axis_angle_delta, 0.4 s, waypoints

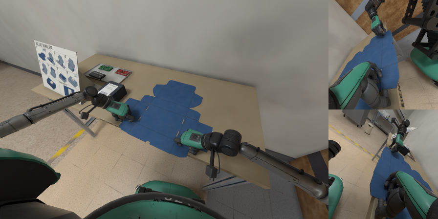R 321 -37 799, 3 8 -100, 36 93 9, 21, tips 17 21 108, 17 70 108, 6 43 75, -10 40 66, -21 39 60. L 417 289 799, 2 -8 -100, -6 99 -8, 21, tips 16 -21 107, 17 -70 108, 6 -44 75, -10 -40 67, -21 -39 59. Base. Head 10 45. Camera 124 14 1310, 62 12 -77, 17 -98 -2

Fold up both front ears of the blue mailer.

right position: 1.6 -2.6 -0.4; rotation: 0.93 -0.22 -0.30 0.3; gripper: 0.6; thumb: 0.0 0.5 0.0; index: 0.0 0.0 0.0; middle: 0.0 0.0 0.0; ring: 0.0 0.1 0.1; little: 0.0 0.0 0.0
left position: -0.6 -2.8 -0.4; rotation: -0.10 0.19 0.98 3.2; gripper: 0.7; thumb: 0.2 -0.4 -0.1; index: 0.0 0.0 0.0; middle: 0.0 0.0 0.0; ring: 0.0 0.0 0.0; little: 0.0 0.0 0.0
base: 0.0 0.0 0.0
